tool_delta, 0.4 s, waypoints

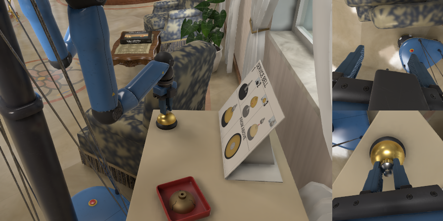R -25 662 1038, 0 100 0, 71 0 71, 25. L -459 604 1503, 0 100 0, 67 0 -74, 94. Base. Camera 738, -2 54 84, 100 4 0

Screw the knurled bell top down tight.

R500500505500500539475 L501500500 B500500500
